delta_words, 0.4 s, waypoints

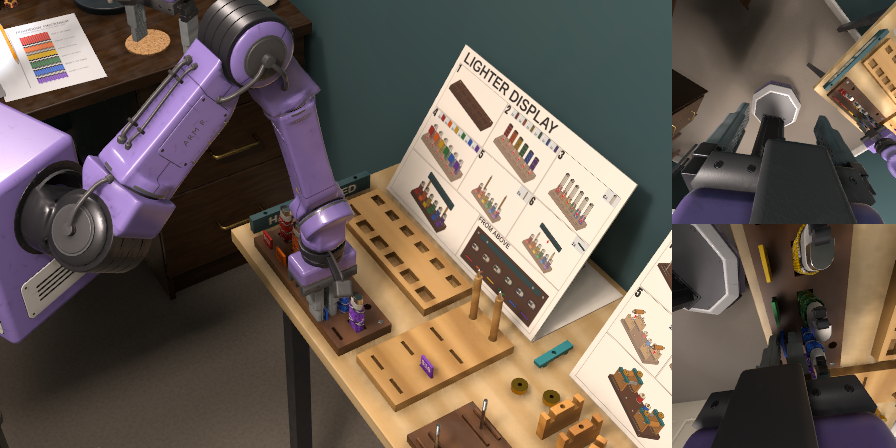R -21 1189 1055, 0 100 0, 86 0 51, 14. L -276 901 1372, 0 100 0, 86 0 -51, 94. Base. Camera 1225, 0 69 72, 100 0 0

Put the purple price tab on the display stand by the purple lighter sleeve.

R right 4 up 68 near 3 tipaway 0 L right 0 B500500500
